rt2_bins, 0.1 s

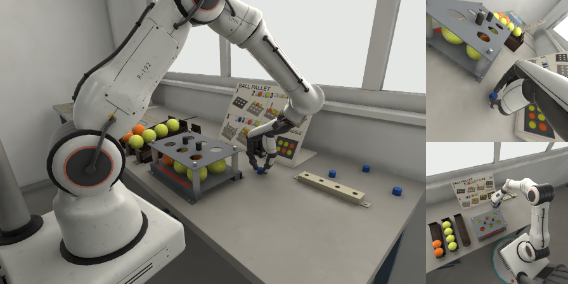R 597 -49 27, 0 0 -100, 11 99 0, 7, tips 22 46 176, 22 87 177, 9 62 105, -14 57 93, -30 56 84. Base. Camera -85 -450 436, 69 63 -37, 66 -75 -4

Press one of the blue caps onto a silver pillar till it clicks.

0 128 128 129 128 128 128 255 128 130 127 128 126 127 128 129 127 128 128 127 128 129 127 128 128 128
